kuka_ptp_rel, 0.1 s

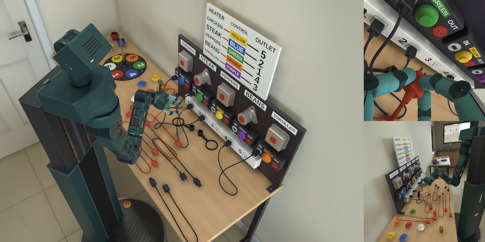R joints -95 14 122 -9 -87 101, 166 475 202, 71 48 -52, 70 -60 39, 12, tips 0 -21 151, 1 0 150, -18 10 151. Torso joints 675. Base. Camera 603 -570 1308, -25 63 -73, 92 38 1

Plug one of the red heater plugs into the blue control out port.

PTP_REL {A1 -0.19, A2 2.29, A3 -2.26, A4 3.24, A5 0.21, A6 -3.52}
GRIP(0.6)
